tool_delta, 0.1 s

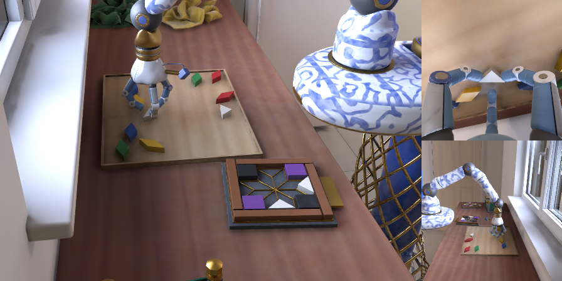R -139 637 1126, 0 100 0, -67 0 -74, 36, tips 0 -26 133, 22 13 133, -23 14 133. Base. Camera 667, 1 54 84, 100 -3 0

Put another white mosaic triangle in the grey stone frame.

R500500504500500500494t500505500i496497500m504497500 B500500500
